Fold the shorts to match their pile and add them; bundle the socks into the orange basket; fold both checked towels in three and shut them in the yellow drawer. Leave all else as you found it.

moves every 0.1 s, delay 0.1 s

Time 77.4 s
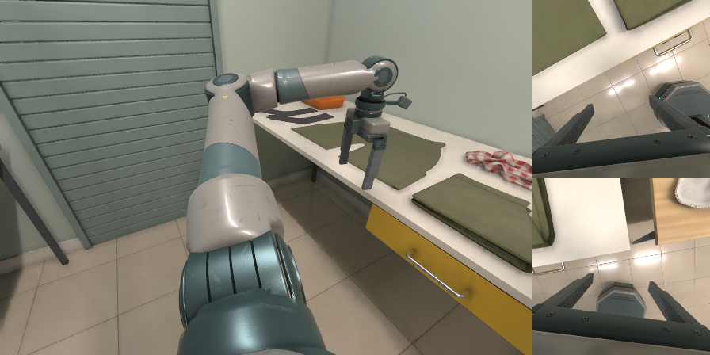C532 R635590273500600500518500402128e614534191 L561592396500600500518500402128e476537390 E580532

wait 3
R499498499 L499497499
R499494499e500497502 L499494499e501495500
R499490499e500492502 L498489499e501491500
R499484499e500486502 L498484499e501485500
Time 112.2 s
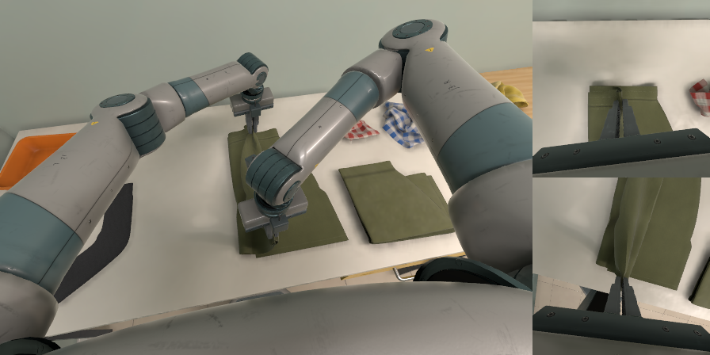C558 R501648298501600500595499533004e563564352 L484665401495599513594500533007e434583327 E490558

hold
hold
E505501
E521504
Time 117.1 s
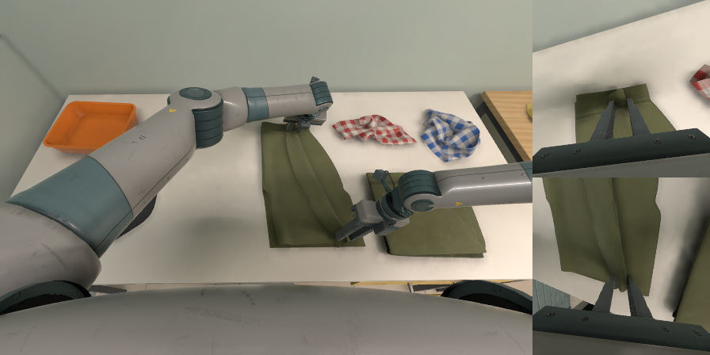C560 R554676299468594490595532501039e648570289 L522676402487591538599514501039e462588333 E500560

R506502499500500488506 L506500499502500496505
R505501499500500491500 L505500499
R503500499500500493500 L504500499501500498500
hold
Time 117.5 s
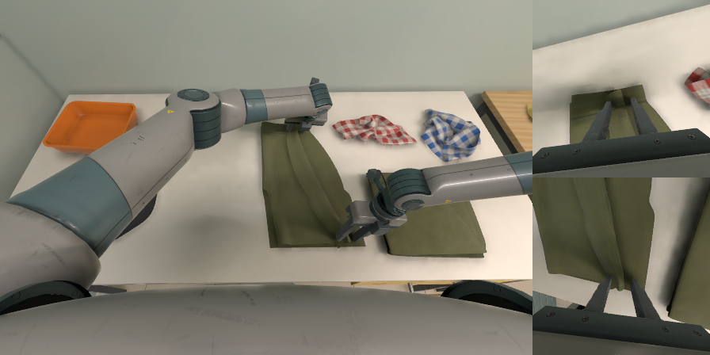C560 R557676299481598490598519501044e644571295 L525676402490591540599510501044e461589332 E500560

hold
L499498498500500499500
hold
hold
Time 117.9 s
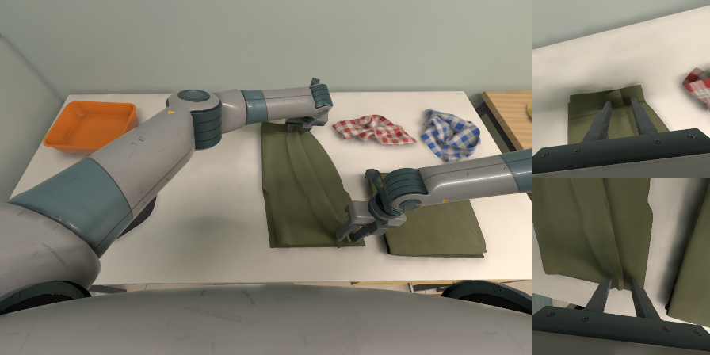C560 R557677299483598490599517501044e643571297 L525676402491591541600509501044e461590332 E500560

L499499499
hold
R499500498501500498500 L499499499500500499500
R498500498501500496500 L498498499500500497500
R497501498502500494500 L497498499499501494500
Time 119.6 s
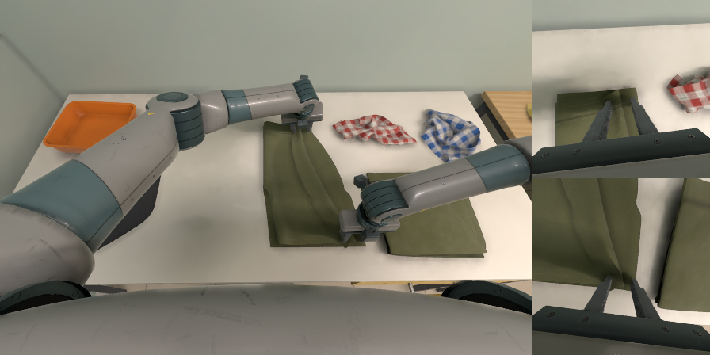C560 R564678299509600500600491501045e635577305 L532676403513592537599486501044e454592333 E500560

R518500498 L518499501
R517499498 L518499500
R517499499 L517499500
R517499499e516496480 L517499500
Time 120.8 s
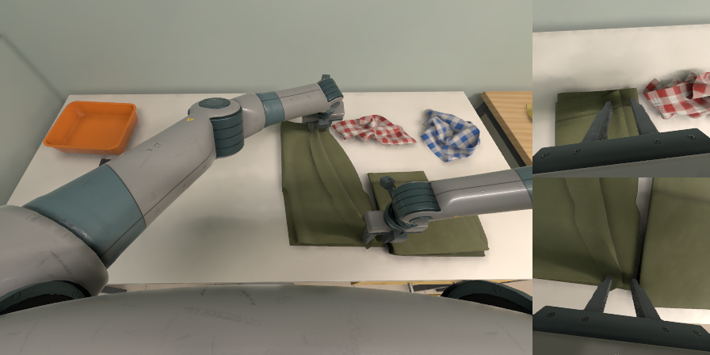C560 R578678298509600500600491501044e647572291 L547676404513592537599486501044e473591328 E500560

hold
hold
R499490499 L498492498
R497481500 L497484498501500500500
R494472500500501500500 L495476497501501500500e485489510
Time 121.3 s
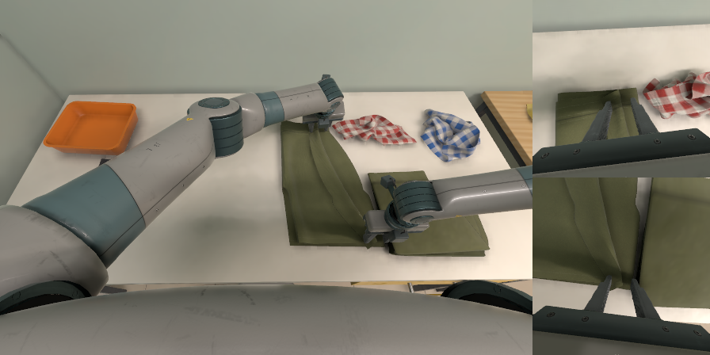C560 R578676298509600500600491501044e647572291 L546675403512592537599486501044e472591329 E500560

R491471500500503500505 L493474496500503501505e483486510
R487476501501507500500 L489478494499509502500e482488511
R485484502501512500505 L488484493498515504505e483491508
R481489503501515501500 L485490492497519505500e483492508
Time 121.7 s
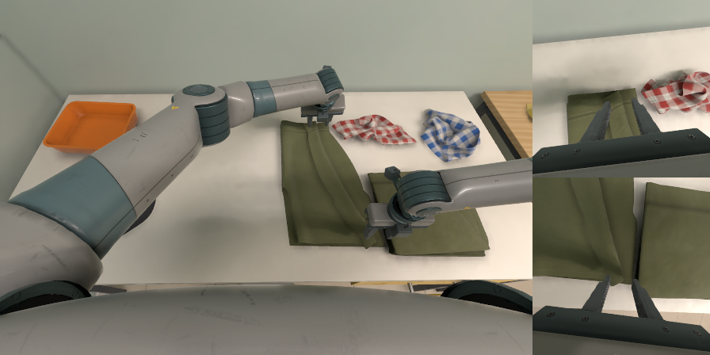C560 R574667299509600500599491494055e646569293 L544667402514592536599488492054e463586333 E500560

R480492504500516501505 L484492492497520505504
R477493504500516501500 L481492492497520505500
R475493505501516501505 L480493491497520505505
R472493506501516501500 L477493491497520505500
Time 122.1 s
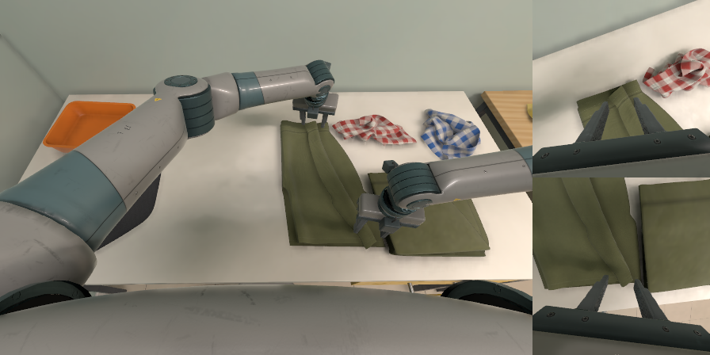C560 R567664301507600499596493475065e642571298 L538664399516594529595494469063e456583336 E500560

R470494506501516501505e479507525 L476493490497520505504
R467495508501516501500 L474493490497520505500
R465495509501516501505 L472495490497520505505
R463495509501517501500 L469496490497520506500
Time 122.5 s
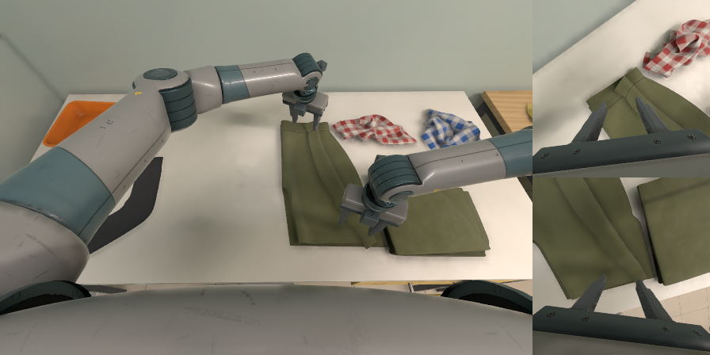C560 R556663303506600499590494456075e634574307 L530662397516596522585498447072e447581338 E500560

R461495509501517501505 L468496489497520506505
R459496510501516501500 L466495488497520506500
R456496511501516502505e463510527 L463496488497520505504e473492503
R453497512501516501500 L461496488497520505500
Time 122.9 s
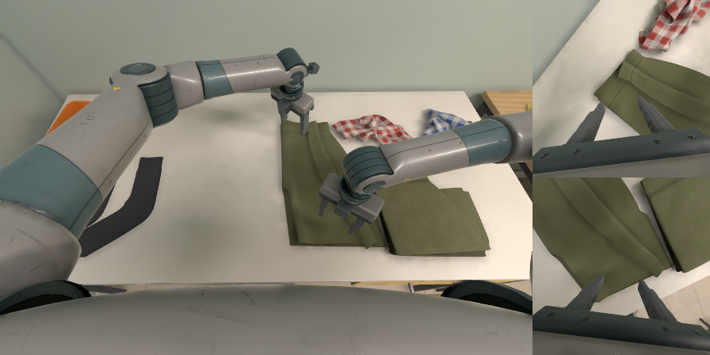C560 R543661307505600499579495439085e622578317 L518661393514598516569502428081e437579339 E500560

R451497514501516501505 L459497488496520505504
R448497514501516501500 L458497487496520505500
R447497515501516502505 L456497487497519506505
R444498515501516502500 L453497487497519506500
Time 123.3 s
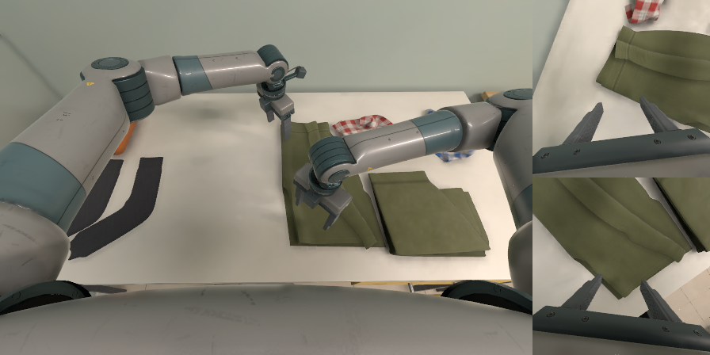C560 R528661311504600499568497426095e610582324 L506661389512599509553502415090e429577339 E500560

R442498516501516502505 L452498487497520506505e468492497
R440498517501516501500 L449498486497520505500e467491497
R438498518501516501504 L448498486497520505503
R439499518501515501500 L449498486497518505500
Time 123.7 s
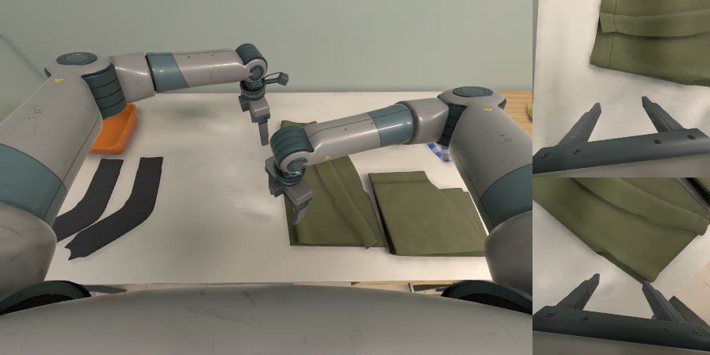C560 R505660318502600499550498413104e587587332 L487660384506600504528502404098e413574337 E500560

R443499517501514501500 L453499487497517505500
R453499513501511502500 L461499489498514504500
R465499510501508502500 L471499492498510503500
R480499505 L483499495499506502500
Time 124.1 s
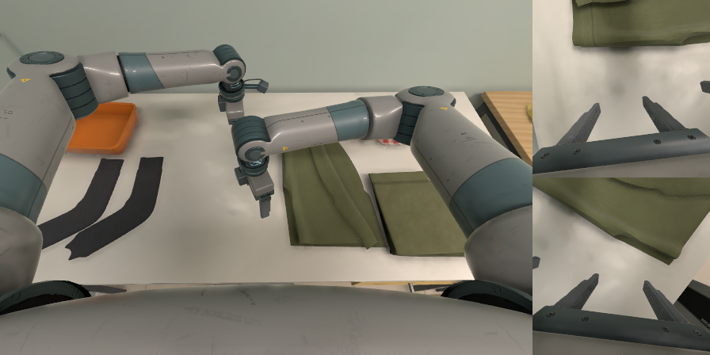C560 R488660323501600499537499407104e572589335 L473660381502600501510500401098e404572335 E500560

R491499502501502501500 L493499497499502501503
hold
hold
hold
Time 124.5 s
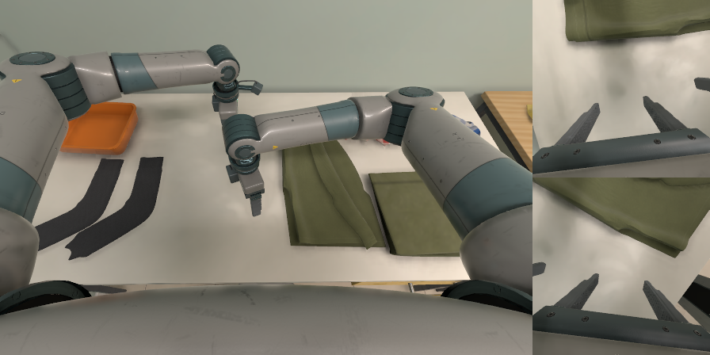C560 R486660324500600500535500406104e569590335 L471660380501600500508500400101e402572334 E500560

hold
hold
hold
R501499500
R502499500 L502499499
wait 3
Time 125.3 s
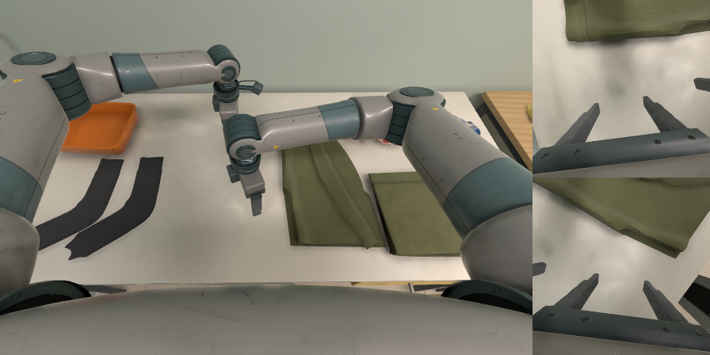C560 R486660324500600500535500406104e570590335 L471660380501600500508499400101e402572334 E500560

hold
B500497500
B500488500
B500475500
B500461501
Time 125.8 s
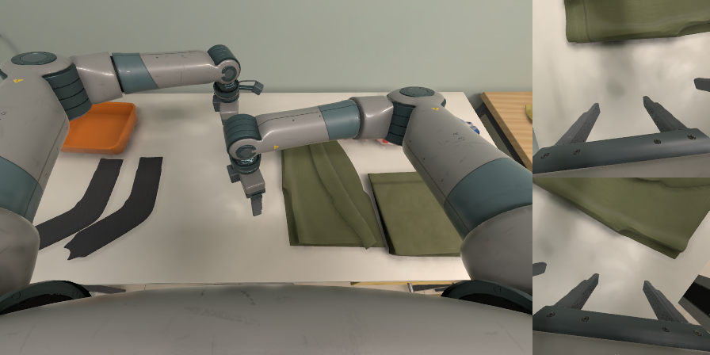C560 R487660324500600500535499406104e571590335 L472661380501600500508499400101e404572334 E500560

B500450501
B500442501
B499437501
B499435501
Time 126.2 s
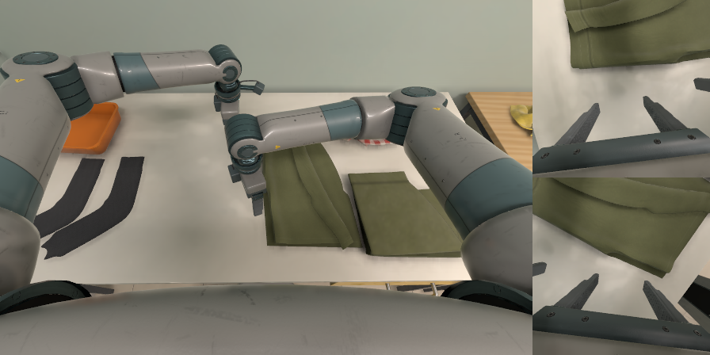C560 R487660325500600500535500406104e571590335 L472660380501600500508499400101e403572334 E500560

B500436501
B500441501
B500448501
R499499499 B500458500
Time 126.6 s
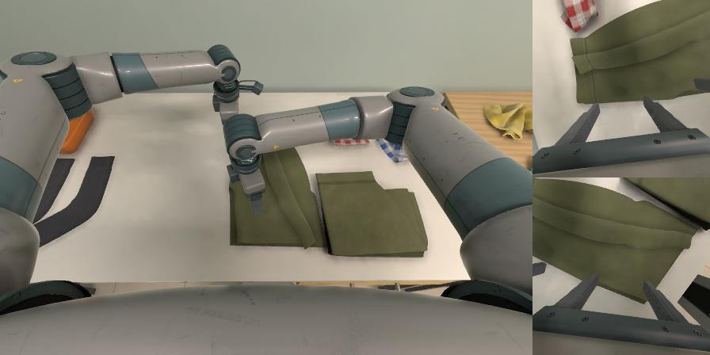C560 R486660324500600500535500406104e572590335 L471660380501600500508500400101e404572334 E500560

B500469500
B500483500
hold
hold
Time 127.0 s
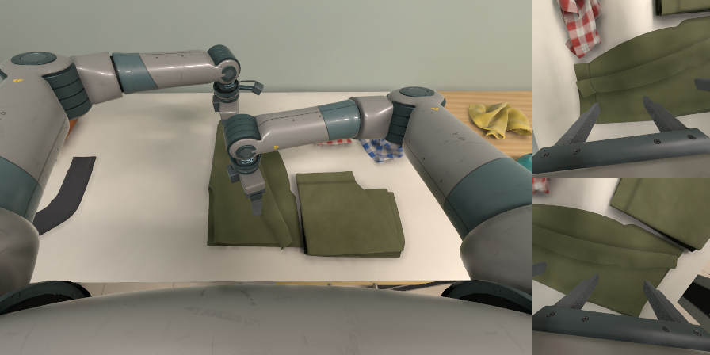C560 R485660324499600500535500406104e568590335 L470660380500600500508500400101e400572334 E500560

hold
hold
hold
hold
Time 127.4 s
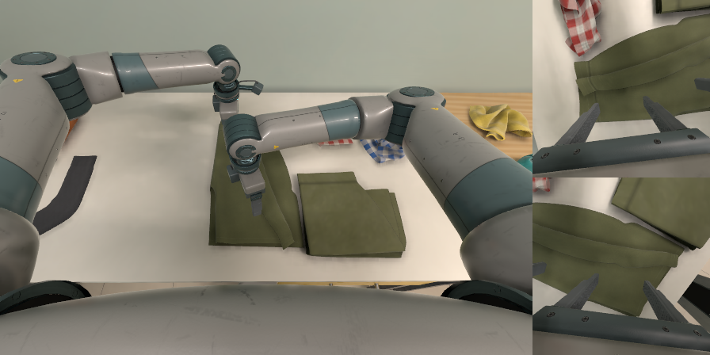C560 R486660324500600500535500406104e571590335 L472661380501600500508499400101e403572334 E500560

hold
hold
hold
R498503502 L500503501500500500497
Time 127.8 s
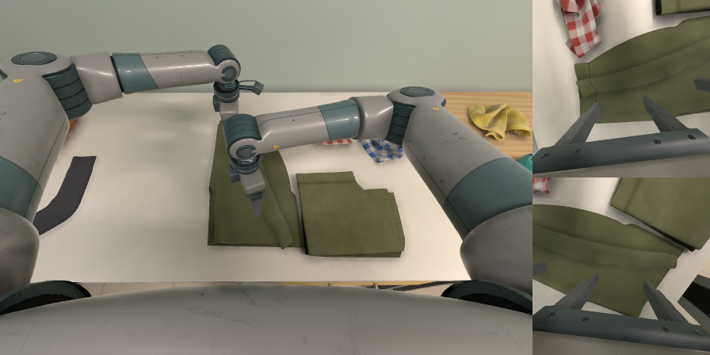C560 R486660324500600500535500406104e570590335 L472660380501600500508499400101e402572334 E500560

R497507504 L500507502
R495514508 L501513504500501500500
R494518509500499500500 L500518505
R494524510 L500523506501502501500
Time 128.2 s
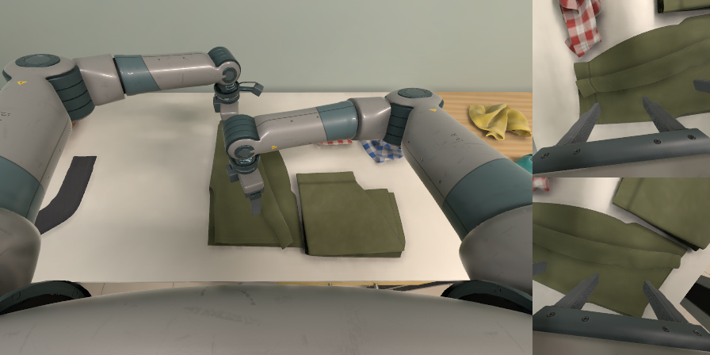C560 R485663326500600499535499406104e569591335 L471663381501600499508499400098e403574334 E500560

R496526508501499500500 L500526505
R498527505 L501526503501501501497
R500525502 L502524501
R501521500 L503520499
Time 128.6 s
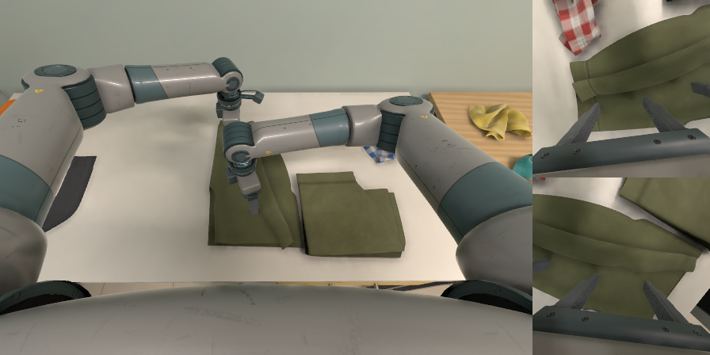C560 R483671329501600500536499407104e567594333 L471671383500600500506500400095e407578334 E500560

R502516499 L502515499
R502509499
L501503499
hold
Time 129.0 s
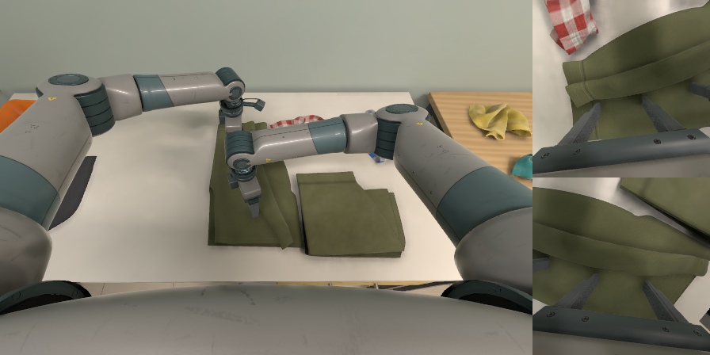C560 R484678329500600500536500407104e567598331 L472678383500600500506500400095e409582333 E500560

hold
hold
R503499499 L503499499
R506499500 L505499499
R510499500 L509499499500499500500
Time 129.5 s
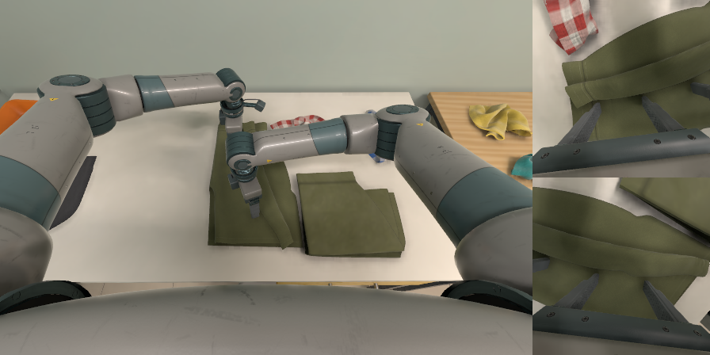C560 R484678329500600500536500407104e567598331 L473678384500600500506500400095e409582334 E500560

R514499501 L512499499
R517499501 L515498499500498500500
R518499501 L517498499500498500500e516499504
R519499501 L518498499500498500500
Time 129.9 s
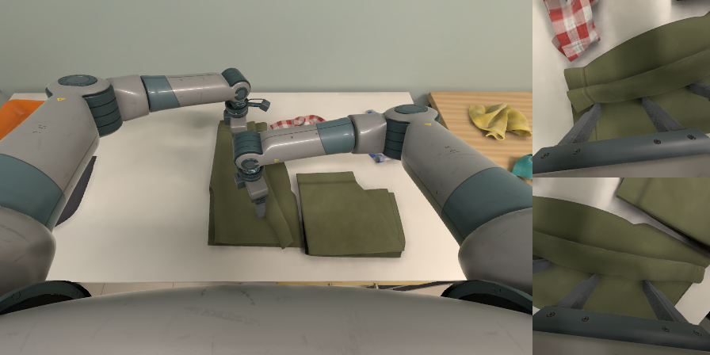C560 R489678330500600500536500407104e571597331 L477678384500600500508500400095e412583334 E500560

R519499500 L518499500500498500500
R519499501 L517499500500498500500
R516499500 L516499499500498500500
R513499500 L512499499501498500500
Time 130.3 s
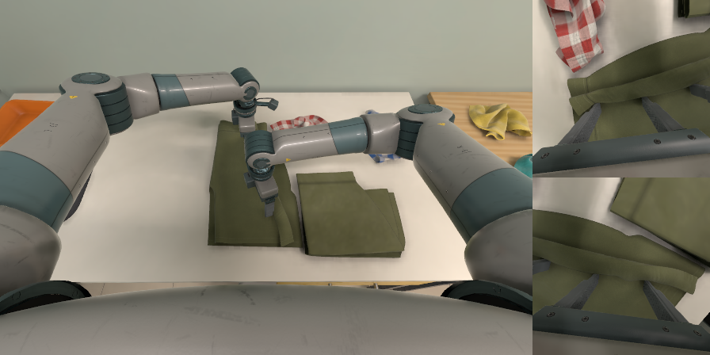C560 R496678331500600500536500407104e579596330 L483678384500600500511500401095e418583336 E500560

R510499500 L509499499
hold
hold
hold
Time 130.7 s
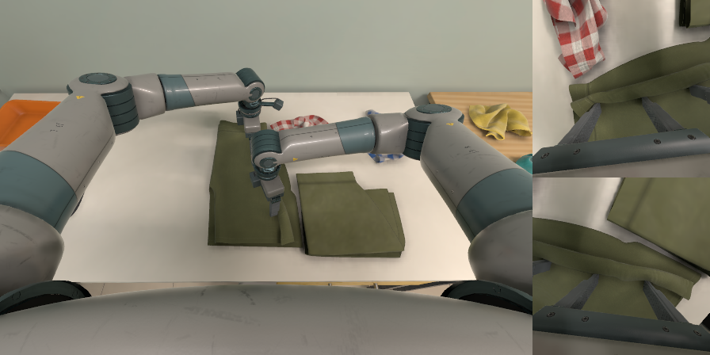C560 R498678331500600500536500407104e581596330 L485678384500600500512500401095e420583336 E500560

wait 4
L499499499
hold
hold
hold
R503499498500500501500 L503499499500499500500
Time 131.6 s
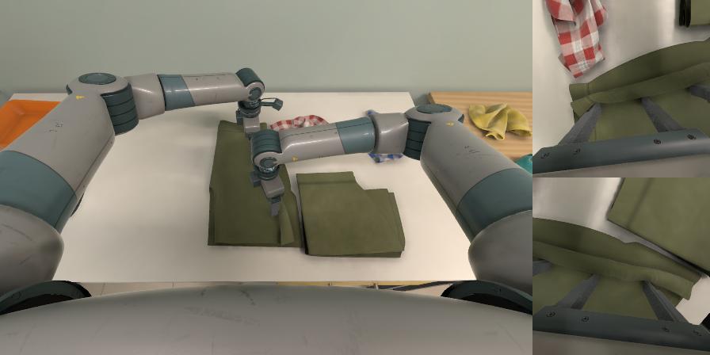C560 R498678331500600500536500407104e581596330 L485678384500600500512500401095e420583336 E500560

R505499497500501501500 L506499499
R509499496 L510499499500498500500
R512499494500502500500 L513498499500497500500
R515499493500503500500 L516498499500496500500
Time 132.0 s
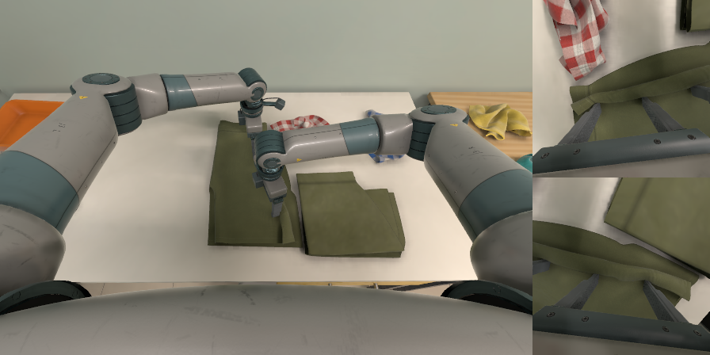C560 R500678330499600500535500406104e583596329 L487678384500600500513500401095e421583336 E500560

R517499493500504500500 L518499500500496500500
R517499493500504500500 L518499500500496500500
R517499492500504500500 L519499500500496500500
R517500492500504500500 L519499499500496500500
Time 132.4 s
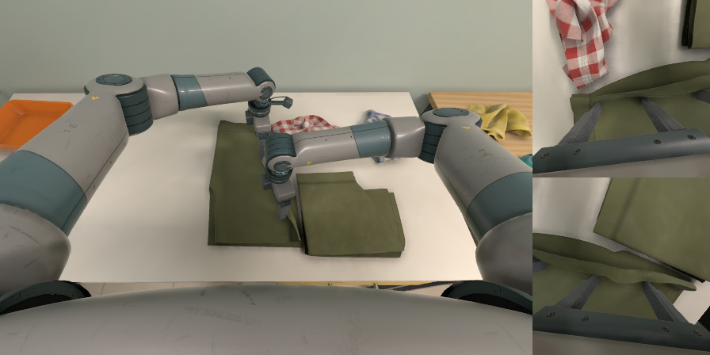C560 R506678328499600500531500405104e590596327 L494678384500600500519500402095e428584337 E500560

R517500492500504500500 L519499499500496500500
R516499493 L518499499500497500500
R514499493500503499500 L516498499500497500500
R511499494 L513498499
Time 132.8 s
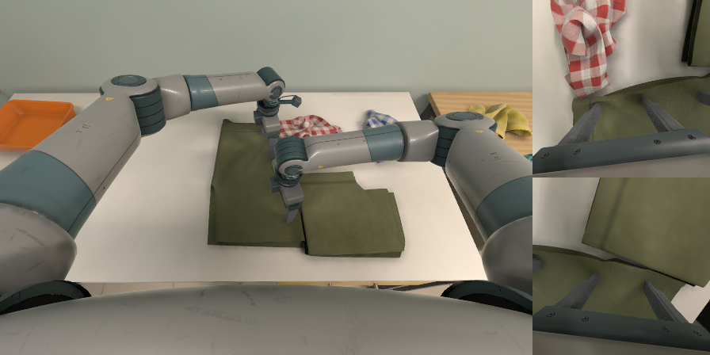C560 R512678325499600500527500404104e596596325 L500678384500600499523500403095e434585337 E500560

R508499496500502500500 L509499499500498500500
R505499497 L505499499
hold
hold
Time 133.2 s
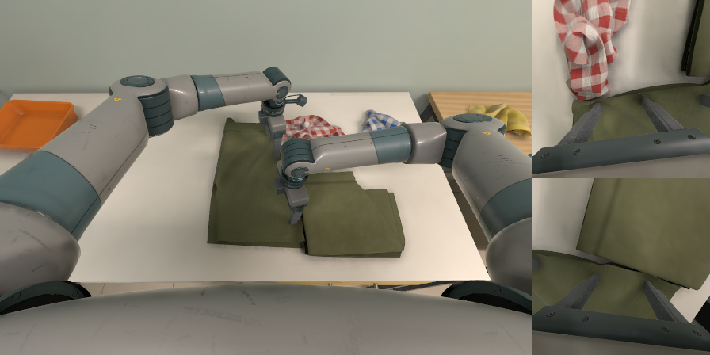C560 R514678324499600500525500403104e598596324 L503678384500600499525499403095e437585337 E500560

hold
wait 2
R498499500
hold
hold
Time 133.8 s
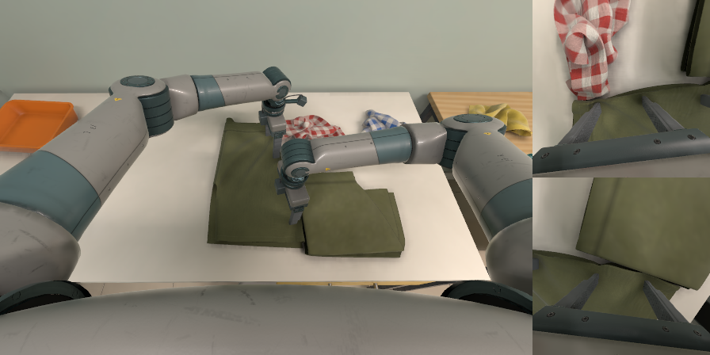C560 R514678325499600500525500403104e598596324 L503678385500600499525499403095e437585337 E500560

R499499499
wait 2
R499492499 L499492499e500494502
R499484499500501499500 L499484499e497489503
R498474499500502499500 L497474500501501500500e493484505
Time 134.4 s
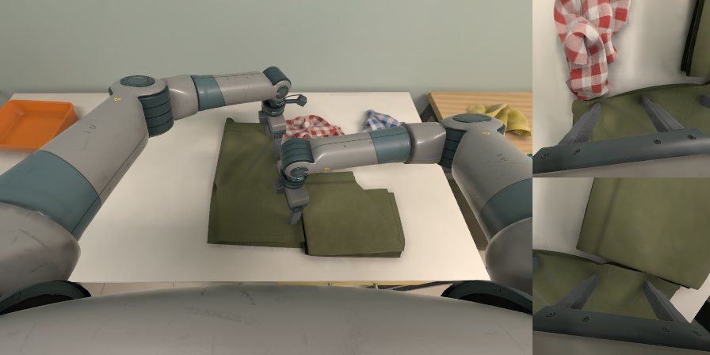C560 R514677324499600500525500403104e598596324 L503677384500600499525499403095e437585337 E500560

R498470499500502499493 L494470499501502499495
R499471499500503499500 L488471498501503499500
R500475500500504499492 L480475496500504499491
R500480500499504499500 L469479494500504500500
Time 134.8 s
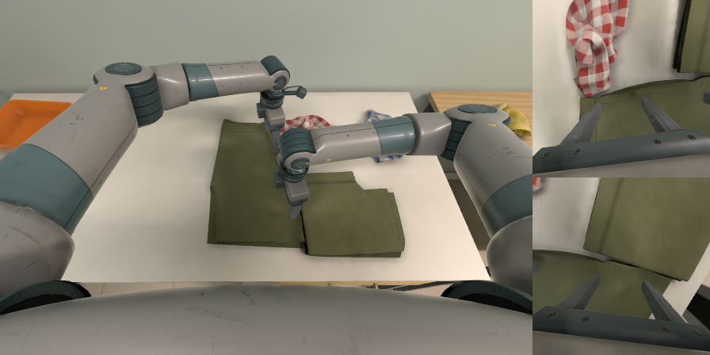C560 R514667325500600500522500402088e597591327 L500667385500600501522501403084e429578339 E500560

R501483502500504500493 L459482491500505500494
R501485503500505500500 L452485488500505500500e452488495
R501487504500505500492 L448487484499505500494
R502489505500505500500 L450490480499504500500
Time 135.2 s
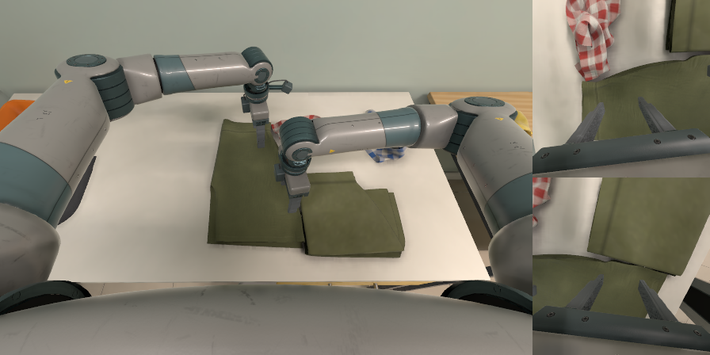C560 R514662325500600500517500402081e598589327 L489662382501600501517501402078e417575338 E500560

R503492506500504500496 L454492477499504500496
R503495508500504500500 L463495474500504500500
R502497509500504500497 L471496471500505501500
R501499513500505500500 L477498467499505501500
